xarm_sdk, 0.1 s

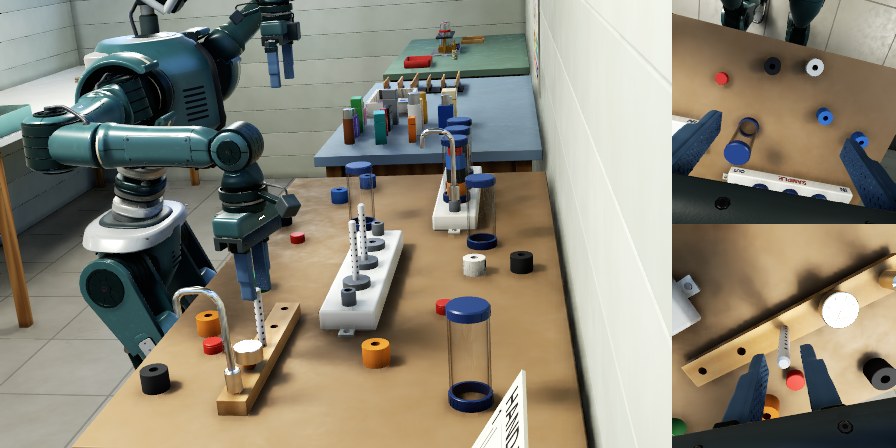R 378 -581 117, 2 0 -100, -25 -97 -1, 31. L 267 109 317, 0 0 -100, 0 100 0, 110. Base. Camera 753 -1750 588, -20 93 -30, 98 18 -8
right.set_servo_cartesian([378.4, -581.5, 117.3, -179.5, -1.1, -14.8])
right.set_gripper_position(239)
left.set_servo_cartesian([267.1, 109.4, 317.1, -179.9, 0.1, -179.9])
left.set_gripper_position(850)
base.move(0.0, 0.0, 0.0)

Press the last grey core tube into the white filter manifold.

right.set_servo_cartesian([378.7, -581.6, 79.2, -179.5, -1.1, -14.8])
right.set_gripper_position(200)
